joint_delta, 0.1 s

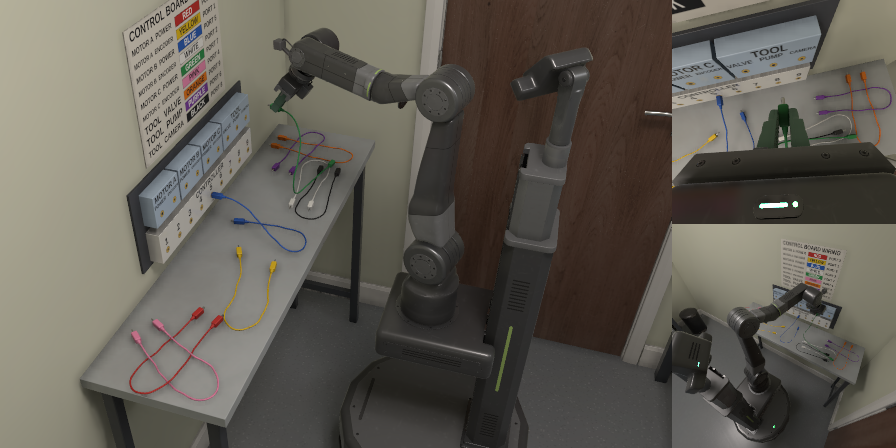R joints 16 9 73 5 65 -8, 533 -188 294, 54 -8 -83, -15 -99 0, 13. Torso joints 274. Base. Camera -84 1382 1177, 22 -77 -60, -96 -29 1

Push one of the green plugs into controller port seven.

R460513568497433499487 B500500500
